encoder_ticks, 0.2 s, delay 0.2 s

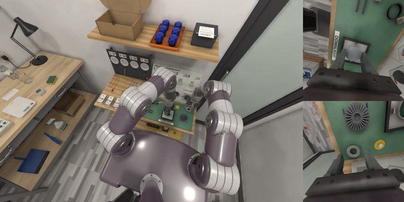R joints -4 68 17 67 -1 28 4, 530 -157 921, 1 -1 -100, -1 100 -1, 62. L joints -24 54 28 81 0 17 -60, 428 27 931, 0 0 -100, 99 10 0, 46. Torso joints 903. Base. Camera 8 20 1763, 49 16 -86, 31 -95 0
2001,2818,2242,2810,2039,2364,2097,62,1777,2666,2370,2968,2045,2236,1364,46,903,0,0,2048

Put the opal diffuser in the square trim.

2002,2817,2243,2812,2039,2362,2096,62,1750,2737,2354,2901,2056,2245,1380,41,903,0,0,2048
